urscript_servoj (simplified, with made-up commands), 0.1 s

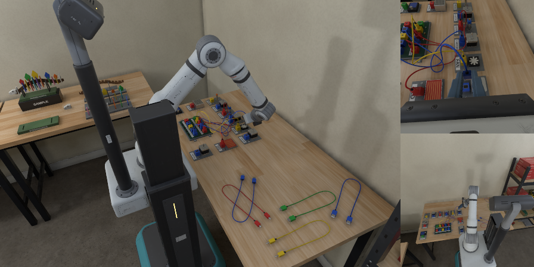R joints 103 39 109 60 58 32, 112 -515 131, 74 -8 -67, -4 -100 8, 16. Torso joints 497. Base. Camera -868 101 910, 76 -27 -60, -38 -92 -7
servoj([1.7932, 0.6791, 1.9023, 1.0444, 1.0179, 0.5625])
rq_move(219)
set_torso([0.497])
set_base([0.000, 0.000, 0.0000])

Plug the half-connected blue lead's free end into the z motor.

servoj([1.8007, 0.7636, 1.8426, 1.0288, 1.1010, 0.5751])
rq_move(255)
